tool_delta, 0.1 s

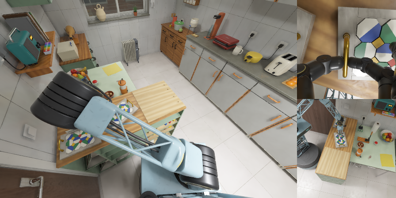R -356 841 434, 0 100 0, 66 0 75, 4, tips 0 -16 157, 30 95 176, 0 11 160, -30 95 176. Base. Camera 907, 0 79 62, 100 0 0

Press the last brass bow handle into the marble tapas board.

R499500504500500500496t500508496i500500500m500488493r500500500 B500500500
